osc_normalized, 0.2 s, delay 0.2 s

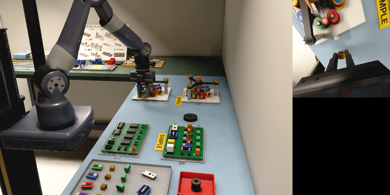R 371 294 54, 1 0 -100, 98 -18 0, 25. Base. Camera 570 -952 540, -14 92 -37, 99 14 -3

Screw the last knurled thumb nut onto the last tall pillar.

[-0.049, 0.105, 0.124, 0.001, 0.000, 0.648, 1.00, 0.000, 0.000, 0.000]
